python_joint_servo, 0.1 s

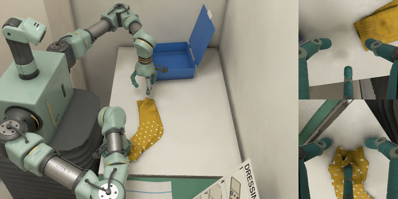R joints 83 26 -84 134 -134 119 132, 329 -74 21, 1 0 -100, -43 90 0, 67, tips 0 -41 147, 36 21 146, -36 20 146. L joints 96 66 -91 128 -122 113 -40, 375 308 65, 0 0 -100, 42 -91 0, 67, tips 0 41 146, 36 -21 146, -36 -21 146. Torso joints 246. Base. Camera 567 -754 1049, -12 70 -70, 99 16 0
right.servo_j([1.441, 0.448, -1.473, 2.337, -2.339, 2.073, 2.308])
right.gripper.move(0.067)
right.move_thumb(0.000, -0.041, 0.147)
right.move_index(0.036, 0.021, 0.146)
right.move_middle(-0.036, 0.020, 0.146)
left.servo_j([1.678, 1.152, -1.584, 2.237, -2.133, 1.967, -0.699])
left.gripper.move(0.067)
left.move_thumb(0.000, 0.041, 0.146)
left.move_index(0.036, -0.021, 0.146)
left.move_middle(-0.036, -0.021, 0.146)
torso.move(0.246)
base.move(0.000, 0.000, 0.000)

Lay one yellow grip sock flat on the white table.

right.servo_j([1.430, 0.450, -1.484, 2.337, -2.353, 2.066, 2.308])
left.servo_j([1.706, 1.204, -1.584, 2.239, -2.124, 1.995, -0.749])
left.move_middle(-0.036, -0.021, 0.147)
